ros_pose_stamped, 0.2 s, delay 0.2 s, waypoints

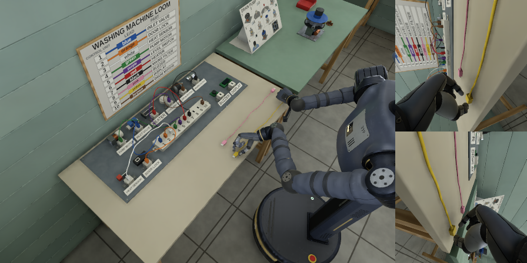R 282 -513 28, -33 -69 -64, 90 -43 0, 10, tips 15 29 123, 16 64 124, 6 44 73, -10 40 65, -21 39 59. L 498 -71 28, 34 69 -64, -90 44 0, 9, tips 15 -30 124, 16 -65 125, 6 -43 73, -10 -40 66, -21 -39 59. Base. Camera 549 682 1194, 12 -57 -81, -97 -24 3
right_pose: {position: {x: 0.2819, y: -0.5132, z: 0.0282}, orientation: {x: 0.768, y: 0.481, z: -0.357, w: 0.226}}
right_gripper: {position: 0.0100}
right_thumb: {thumb_x: 0.0153, thumb_y: 0.0289, thumb_z: 0.1230}
right_index: {index_x: 0.0156, index_y: 0.0642, index_z: 0.1244}
right_middle: {middle_x: 0.0063, middle_y: 0.0438, middle_z: 0.0734}
right_ring: {ring_x: -0.0101, ring_y: 0.0401, ring_z: 0.0653}
right_little: {little_x: -0.0212, little_y: 0.0388, little_z: 0.0591}
left_pose: {position: {x: 0.4982, y: -0.0706, z: 0.0277}, orientation: {x: -0.478, y: 0.769, z: 0.225, w: 0.360}}
left_gripper: {position: 0.0090}
left_thumb: {thumb_x: 0.0154, thumb_y: -0.0301, thumb_z: 0.1237}
left_index: {index_x: 0.0157, index_y: -0.0648, index_z: 0.1247}
left_middle: {middle_x: 0.0062, middle_y: -0.0433, middle_z: 0.0730}
left_ring: {ring_x: -0.0098, ring_y: -0.0403, ring_z: 0.0656}
left_little: {little_x: -0.0214, little_y: -0.0389, little_z: 0.0593}
base: {forward: 0.0000, left: 0.0000, turn_left: 0.000}

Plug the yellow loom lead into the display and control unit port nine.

right_pose: {position: {x: 0.2799, y: -0.5137, z: 0.0122}, orientation: {x: 0.768, y: 0.481, z: -0.357, w: 0.225}}
right_gripper: {position: 0.0133}
right_thumb: {thumb_x: 0.0153, thumb_y: 0.0270, thumb_z: 0.1235}
right_index: {index_x: 0.0155, index_y: 0.0659, index_z: 0.1248}
right_middle: {middle_x: 0.0062, middle_y: 0.0439, middle_z: 0.0744}
right_ring: {ring_x: -0.0101, ring_y: 0.0401, ring_z: 0.0662}
right_little: {little_x: -0.0206, little_y: 0.0388, little_z: 0.0598}
left_pose: {position: {x: 0.4982, y: -0.0706, z: 0.0117}, orientation: {x: -0.482, y: 0.769, z: 0.224, w: 0.356}}
left_gripper: {position: 0.0141}
left_thumb: {thumb_x: 0.0145, thumb_y: -0.0265, thumb_z: 0.1247}
left_index: {index_x: 0.0148, index_y: -0.0668, index_z: 0.1257}
left_middle: {middle_x: 0.0062, middle_y: -0.0433, middle_z: 0.0739}
left_ring: {ring_x: -0.0098, ring_y: -0.0404, ring_z: 0.0664}
left_little: {little_x: -0.0214, little_y: -0.0389, little_z: 0.0601}
